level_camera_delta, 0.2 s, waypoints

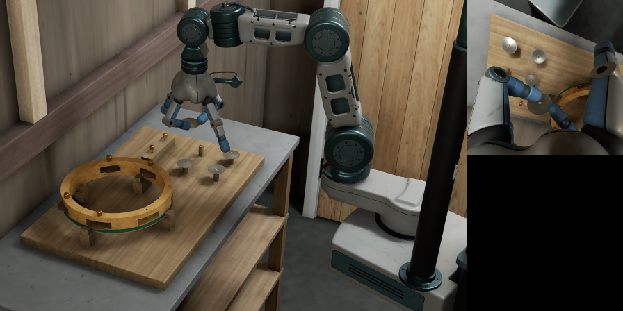R -61 905 1601, 0 100 0, -76 0 -65, 23, tips 0 -20 129, 114 0 146, 0 22 129, -114 0 146. Camera 1928, 2 52 86, 100 -4 0

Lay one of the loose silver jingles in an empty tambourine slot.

R491492445500500500485t500503498i500500500m500496497r500500500
